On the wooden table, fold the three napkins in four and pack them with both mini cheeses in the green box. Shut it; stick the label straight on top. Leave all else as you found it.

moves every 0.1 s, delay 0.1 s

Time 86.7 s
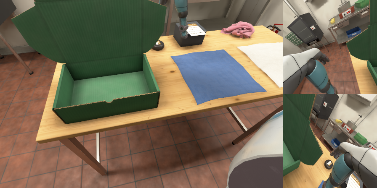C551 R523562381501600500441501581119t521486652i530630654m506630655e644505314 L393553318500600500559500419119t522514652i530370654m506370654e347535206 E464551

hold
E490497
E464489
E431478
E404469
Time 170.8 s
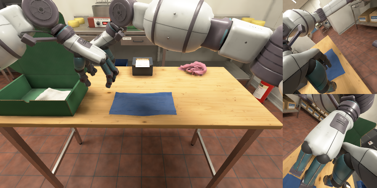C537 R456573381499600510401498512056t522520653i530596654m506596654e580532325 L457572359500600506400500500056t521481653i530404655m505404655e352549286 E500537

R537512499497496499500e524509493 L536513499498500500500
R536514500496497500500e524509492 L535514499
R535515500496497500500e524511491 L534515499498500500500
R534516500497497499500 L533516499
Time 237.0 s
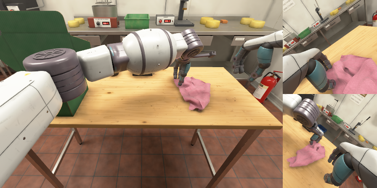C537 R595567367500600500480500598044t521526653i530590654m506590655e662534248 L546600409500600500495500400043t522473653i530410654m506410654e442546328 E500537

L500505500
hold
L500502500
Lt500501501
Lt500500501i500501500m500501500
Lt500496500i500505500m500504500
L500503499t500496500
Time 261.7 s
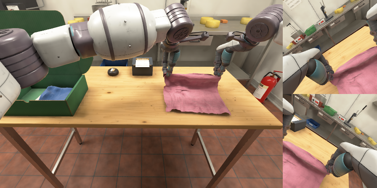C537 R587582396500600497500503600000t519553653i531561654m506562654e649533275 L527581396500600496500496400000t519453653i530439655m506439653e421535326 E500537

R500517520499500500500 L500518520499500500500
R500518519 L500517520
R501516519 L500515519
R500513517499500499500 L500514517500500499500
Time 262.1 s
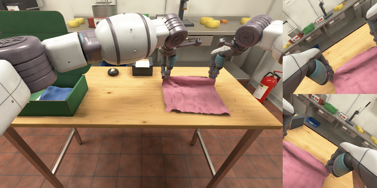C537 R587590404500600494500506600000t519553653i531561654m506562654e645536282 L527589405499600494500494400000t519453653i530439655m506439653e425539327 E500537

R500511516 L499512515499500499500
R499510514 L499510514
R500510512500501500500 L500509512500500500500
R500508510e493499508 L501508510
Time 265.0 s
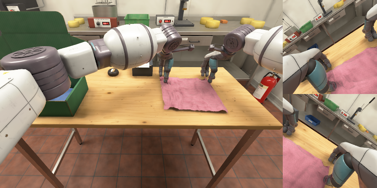C537 R587599416500600492500508600055t521520653i530596654m505596655e637539291 L527598416500600492500492400056t521480653i530403654m506404655e431545328 E500537

R500488501 L500488502e502490501
R500483500 L500483501
R499480495501500500500 L500479495501500500500
R499477489503500500500 L501477487503500500500
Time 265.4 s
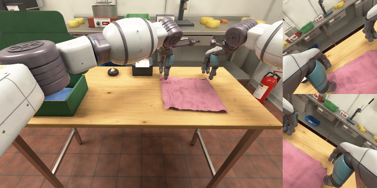C537 R587592416500600493500507600055t521520653i530596654m505596655e637537290 L527591416500600493500493400056t521480653i530403654m506404655e431540328 E500537

R499478483503500500500e513490484 L501478482503500500500
R499483479503500500500 L501484479503500500500
R498491478502500500500 L501491479
R499497477501501500500 L501497480501501500500e490496499
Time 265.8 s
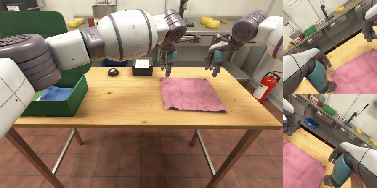C537 R586585409500600498500502600055t521520653i530596654m505596655e642534285 L528585409500600498500498400056t521480653i530403654m506404655e427538328 E500537

R498498477 L502498480e489495498
R499499475501501500500 L501498477501501500500
R498498473 L501498477
R498499474500501500500 L501500478500501500500
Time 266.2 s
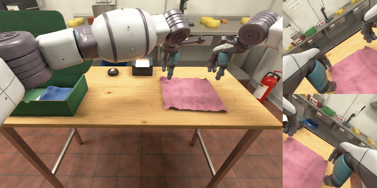C537 R585584397500600500502500600055t521520653i530596654m505596655e649535275 L528583398500600500498500400056t521480653i530403654m506404655e421536326 E500537

R499500479500501500500e510498484 L501500482500501501500
R499501485 L500501487500501501500
R499500491 L500500492
R500500496
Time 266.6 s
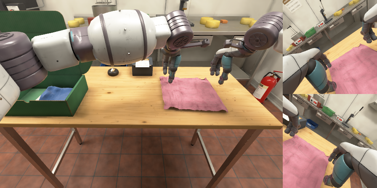C537 R585584390500600500503500600055t521520653i530596654m505596655e652534271 L528583393500600501497501400056t521480653i530403654m506404655e419536326 E500537

hold
hold
hold
R498503499 L500503499
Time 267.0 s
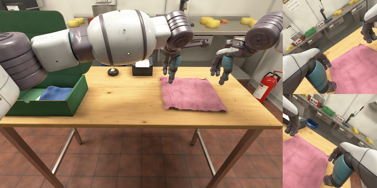C537 R585584390500600500503500600055t521520653i530596654m505596655e652534270 L528583392500600500497500400056t521480653i530403654m506404655e419536326 E500537

R497506497 L499506498
R496510496 L499510497500501500500
R496514495 L499513496e495504499
R495518494 L498517495500501500500e495506499
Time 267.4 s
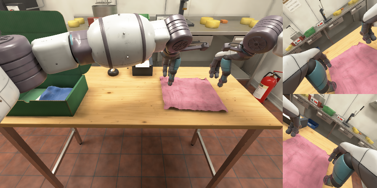C537 R584587388500600500503500600055t521520653i530596654m505596655e652535270 L528586391500600500496500400056t521480653i530403654m506404655e418538326 E500537

R495520494 L498519496e495509499
R496520496 L499521497500501500500e496511499
R497521498 L499521498e499511500
R499519500 L500519500e497510499
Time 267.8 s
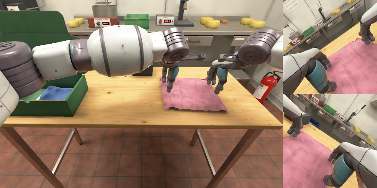C537 R582595386501600500503500600055t521520653i530596654m505596655e653538270 L528595389500600500495500400056t521480653i530403654m506404655e416541326 E500537

R500516500 L500516500e500508500
R500511500 L500512500
R500508500 L500509500
R500504500
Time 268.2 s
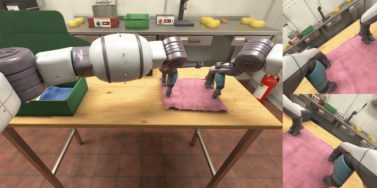C537 R582601386500600500503500600056t521520653i530596654m505596654e653540270 L528601390500600500495500400056t521480653i530403654m506404654e416545326 E500537

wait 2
Rt501502500i500499500m501498500 Lt500498500i500501500m500502500
Rt501505500i500495500m500495500 L500503500t500495500i500504500m500505500
hold
Rt500505500i500495500m500495500 Li500504500m500505500
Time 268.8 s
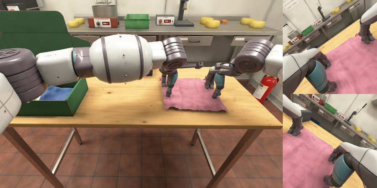C537 R582601386500600500503500600053t521521653i530595654m506594654e653540270 L528601390500600500495500400054t521480653i530405654m506406654e416545326 E500537

R500504501t500504500i500495500m500495500 Lt500496500i500504500m500505500
Rt500504500m500495500 Lt500496500m500505500
Ri500496500m500495500 Lt500496500i500504500m500505500
Rt501504500i500496500m500495500 Lt500495500m500505500
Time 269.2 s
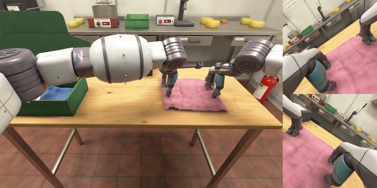C537 R582601386500600500503500600042t521525653i530588654m506587654e653540270 L528601389500600500495500400045t521477653i530410654m506413654e416545326 E500537

Rt501505500i500496500m500495500 Lt500495500i500503500m500505500
Ri500496500m500495500 Lt500494500i500503501m500505500
Rt500505500i500496500m500495500 Lt500494500i500503501m500505500
Rt500505500i500496500m500495500 Lt500494500i500504500m500505500
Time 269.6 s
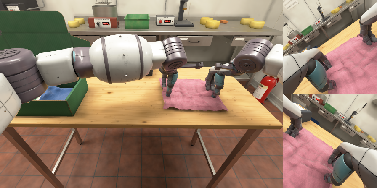C537 R582601386500600499503501600036t521527653i530584654m506581654e653540270 L528601389500600500495500400039t521475653i530413654m506418654e416545326 E500537

Rt500506500i500495500m500495500 Lt500494500i500506500m500505500
Rt500506500i500495500m500495500 Lt500494500i500506500m500505500
Rt501506500i500495500m500495500 Lt500493500i500505500m500505500
Rt501507500i500495500m500495500 Lt500493500i500506500m500505500
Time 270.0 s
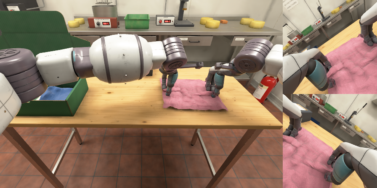C537 R581601386500600499503501600026t521531654i529579655m506575654e653540270 L528600389500600500495500400028t521470654i530419655m506424655e416545326 E500537

Rt501507500i500495500m500495500 Lt500492499i500506500m500505500
Rt500507500i500495500m500495500 Lt501492499i500506500m500505500
Rt500508499i500495500m500495500 Lt501492500i500507500m500505500
Rt500508499i500495500m500495500 Lt500494500i500506500m500505500
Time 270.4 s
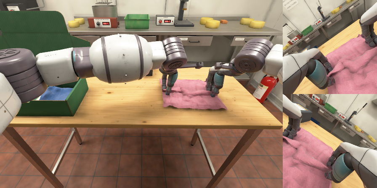C537 R581601386500600499503501600015t521536654i529573655m506569655e653540270 L528600389500600500495500400015t521464654i530426655m506431655e416545326 E500537

Rt500508499i500495500m500495500 Lt500494500i500507500m500505500
R501504501i500494500m500495500 L500504502500500500500t500492499i500507499m500506499
Rt500505500i500494500m500496500 Lt500492499i500507499m500505500
Rt500505500i500494499 L499504502t500492499i500506499m500503500
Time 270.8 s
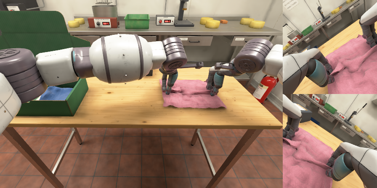C537 R582601386500600500503500600000t521544653i529566655m506562655e653540270 L528600390500600500495500400001t521458654i530435655m506438654e416545326 E500537

Rt500505500i500495499 L499504501t500493499
Rt500506500 Lt500492499
Rt501507498i500493498m500497499 Lt500496499
Rt502520493i499484494m501493497 Lt501485495i500510496m501504497
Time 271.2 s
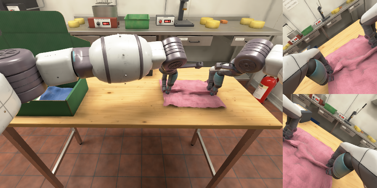C537 R582601386500600500503500600000t521546654i530565656m506561655e653540270 L528600389500600500495500400000t521455654i530437655m506439655e416545326 E500537

Rt504532486i499476489m501490494 Lt503473489i499518492m501508495
Rt504535485i498475489m501490494 Lt504464484i498524489m501511494
hold
Lt504465485
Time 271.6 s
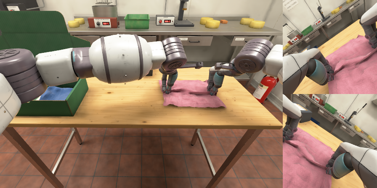C537 R582601386500600500503500600000t521547654i530563655m505559654e653540270 L528600389500600500495500400000t521454654i531438655m505442653e416545326 E500537

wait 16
R500501501 L500501501
R500498501 L500497501
R500493501 L500492501
R500487500 L499488501
